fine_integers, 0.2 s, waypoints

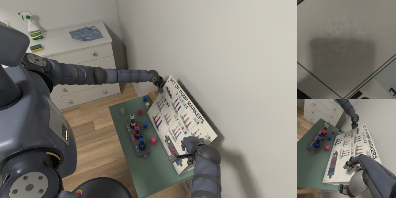R 519 -157 203, 0 0 -100, 34 94 0, 45, tips 15 16 124, 23 77 125, 6 77 125, -10 40 66, -22 40 60. L 691 298 34, 0 0 -100, -98 18 0, 12, tips 15 -28 124, 24 -53 125, 6 -56 126, -10 -40 66, -21 -39 59. Camera 243 -423 929, 26 63 -73, 91 -41 -3
51929,-15690,20257,5412,30905,-5,4547,1493,1631,12424,2346,7674,12535,641,7682,12537,-962,4044,6553,-2160,3951,5951,69075,29813,3406,20150,-24083,-5,1187,1508,-2790,12445,2397,-5318,12532,635,-5635,12584,-976,-4006,6631,-2093,-3941,5948

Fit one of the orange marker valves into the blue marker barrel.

51910,-15695,20263,5408,30905,-5,4546,1500,1641,12425,2390,7649,12531,636,7670,12528,-961,4039,6521,-2121,3947,5891,69038,29826,3373,20142,-24087,-6,0,1608,-4090,12145,2297,-5018,12332,635,-4935,12284,-976,-4006,6331,-2093,-3941,5748
